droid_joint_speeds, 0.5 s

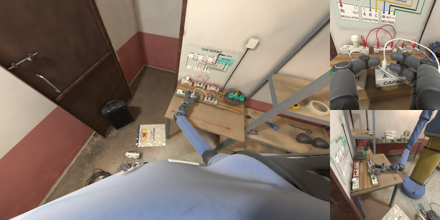R joints 10 9 -26 74 58 -10 105, 871 -376 855, 80 -60 -9, -60 -80 3, 21, tips 0 -22 158, 15 21 160, -15 21 160. Torso joints 932. Base. Camera 125 -11 1734, 53 -4 -84, -8 -100 0

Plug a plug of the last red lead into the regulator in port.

[-0.13, -0.01, -0.05, 0.28, 0.12, -0.04, -0.18, 0.86, 0.000, 0.000, 0.000, 0.000, 0.000, 0.000, 0.000, 0.000, 0.000, 0.003, 0.000, 0.000, 0.000]
